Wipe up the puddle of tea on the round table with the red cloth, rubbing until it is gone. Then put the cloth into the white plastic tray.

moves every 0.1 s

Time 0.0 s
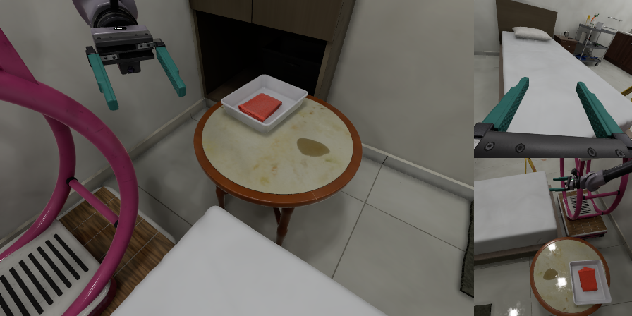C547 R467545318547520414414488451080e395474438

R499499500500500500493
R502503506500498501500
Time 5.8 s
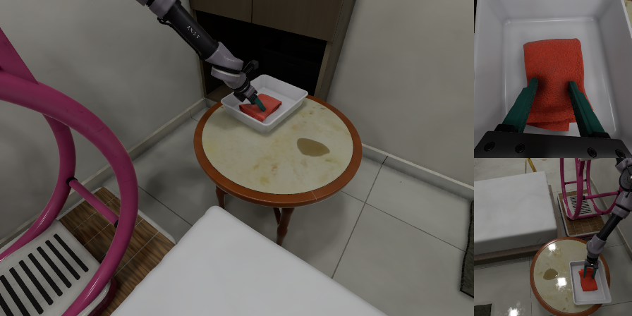C547 R516643450545582535562500421051e425516418

R499500499500500500490
R499500499500500500490
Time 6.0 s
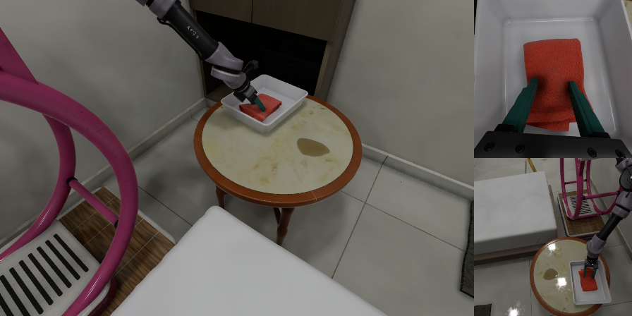C547 R516643450545582535562500421050e425516418

R499501499500500501490
R499500499500500501490
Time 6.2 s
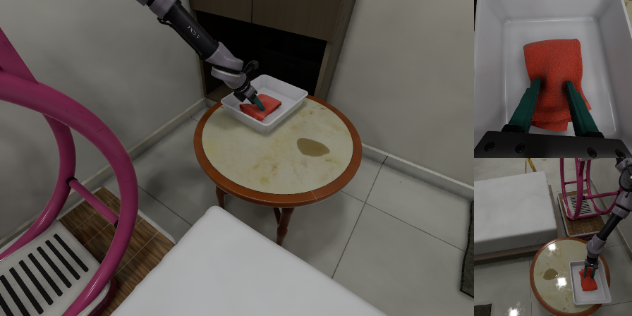C547 R516643450544582535562500421041e426516418

R499500499500500500490
R499501499500500500490
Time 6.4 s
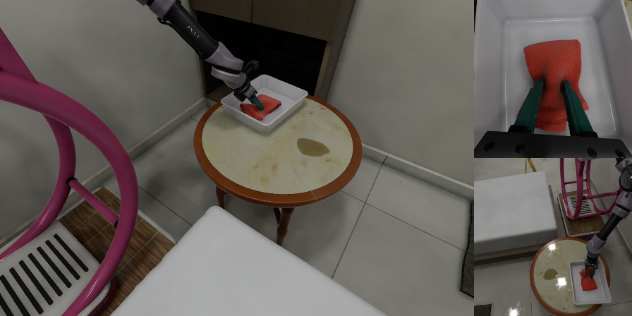C547 R516643450545582535562500421032e425516418

R499501500500500500490
R499500499500500500490
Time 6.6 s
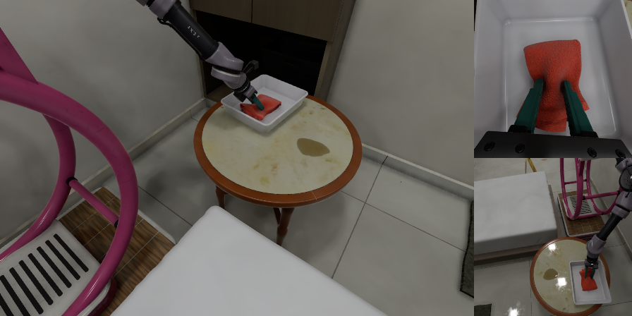C547 R516643450545582535562500421032e425516418

R499500499500500500490
hold
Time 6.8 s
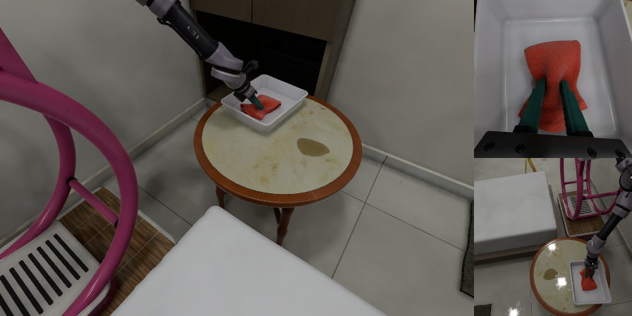C547 R516643450545582535562500421026e425516418

R499501500500500501490
R499501500500500501490
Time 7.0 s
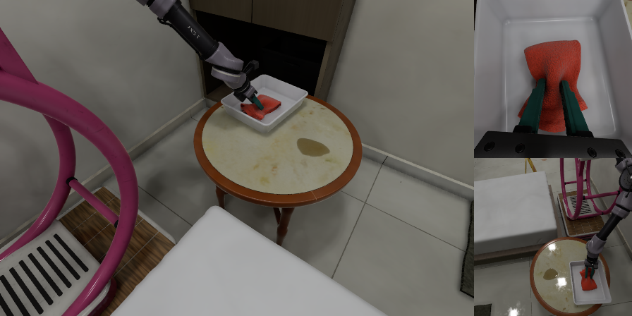C547 R516643450544582535562500421026e426516418

R499500500500500500490
R499500499500500500490
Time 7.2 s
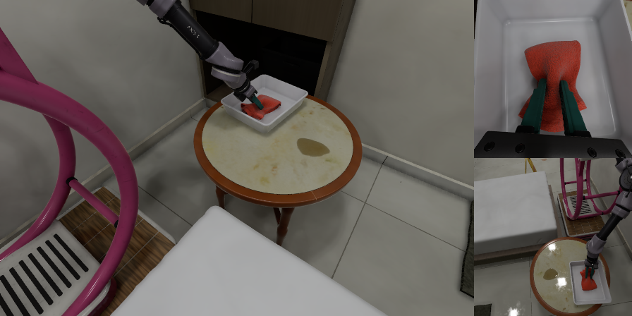C547 R516643450545582535562500421022e426516418

R499499499500500500490
R499490498500500500490
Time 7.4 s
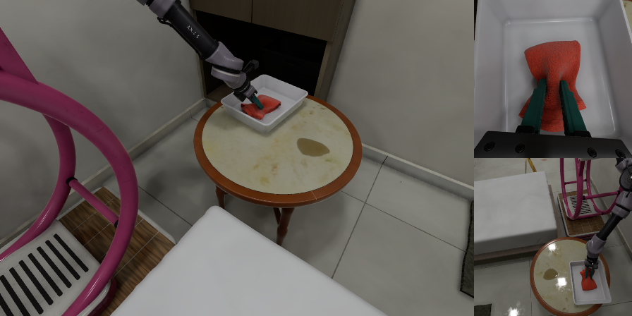C547 R516642450545582535562500421022e425516418

R500477498500500500490
R501464498500501500500
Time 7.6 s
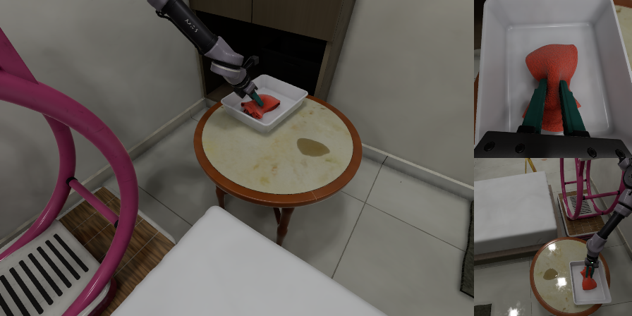C547 R517637450545582535562500421020e424513420

R502454497500502500490
R504451494500502500490
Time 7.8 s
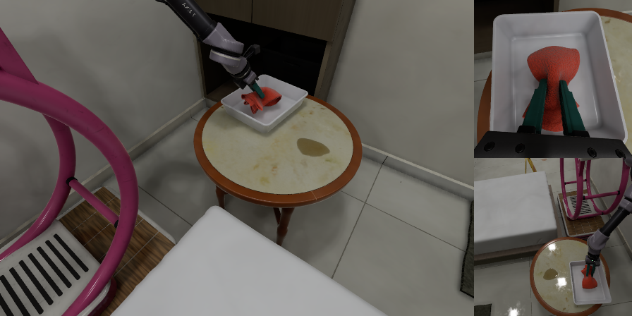C547 R517627449545582535561501420020e423505425

R508453489499502500490
R515463479499502500500
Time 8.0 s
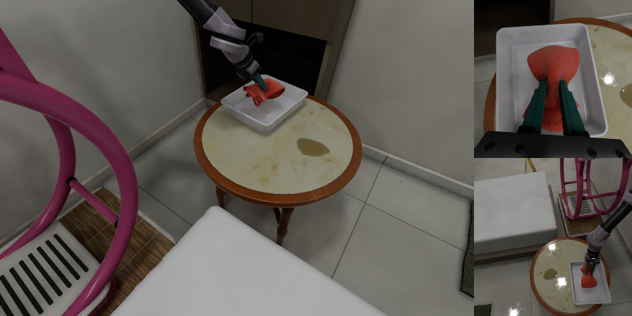C547 R519617446546582534560500420020e423496428

R523473469500502500500
R530485461500503500500
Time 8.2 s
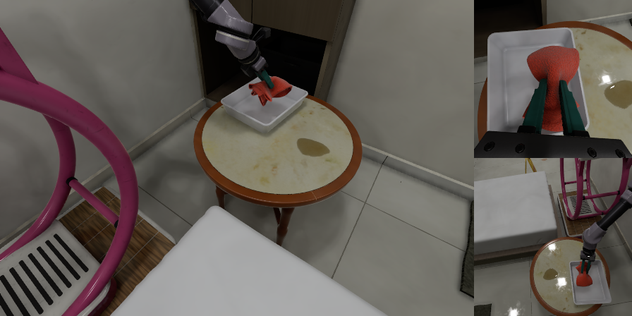C547 R525613439546582533558500419020e427491427

R532493459500503500500
R533498457500503500500
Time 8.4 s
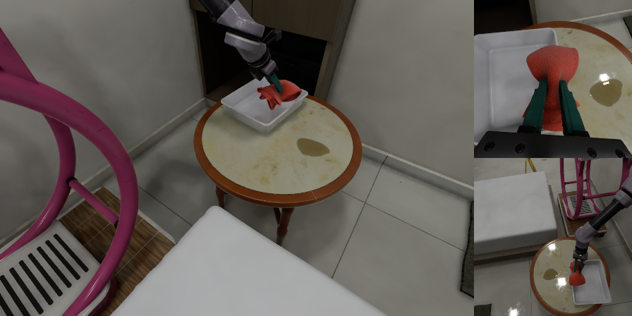C547 R532612430546582532557500418020e433491424

R533499457500503499500
R532499457500503499500
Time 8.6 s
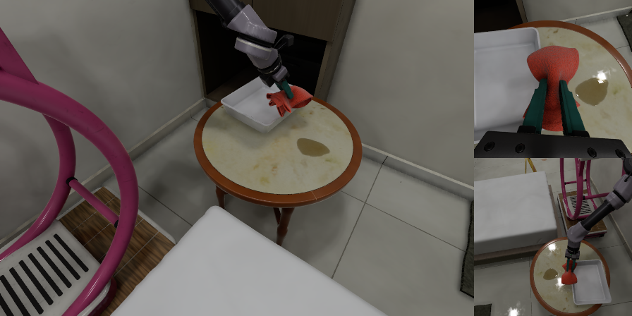C547 R539612420547582531555500417020e440492420

R532499457500503499500
R532500457500503500500
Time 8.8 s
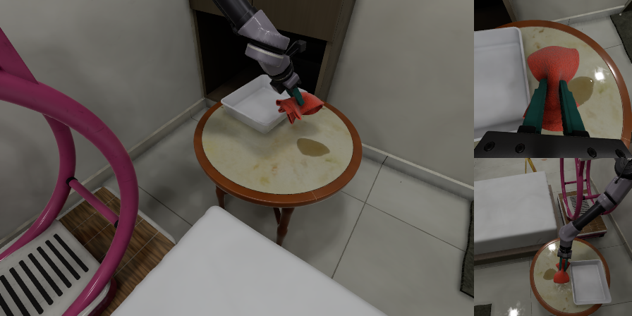C547 R546613411548582530553500416020e446493416

R531505459500504500500
R526519466
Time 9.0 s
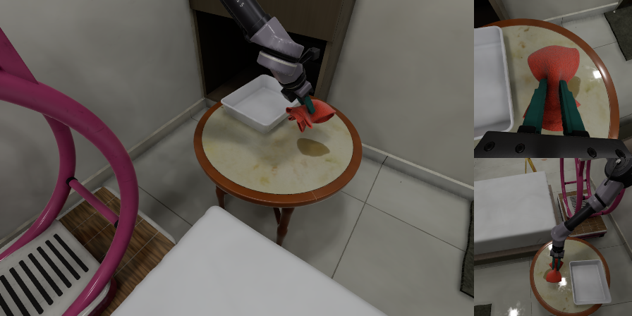C547 R553615403549582529551500414020e453495410

R519533474500503499500
R513541481
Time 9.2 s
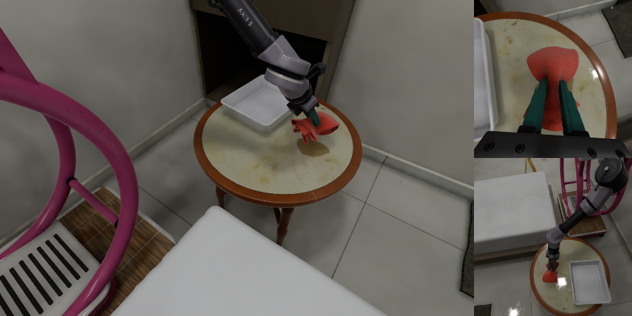C547 R556623398549582528550500413020e458502403

R509543487501502499500e512536468
R508539488e516527465
